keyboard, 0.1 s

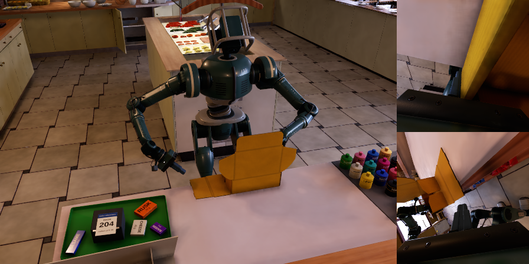R -95 991 1321, 78 60 -14, -60 80 10, 0. L 342 1010 1370, -7 96 26, -97 0 -24, 9. Base. Camera 1790, -1 50 87, 100 2 0

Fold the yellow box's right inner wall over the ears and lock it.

R> d2 f17 s5 k1 e2 l2 L> x9
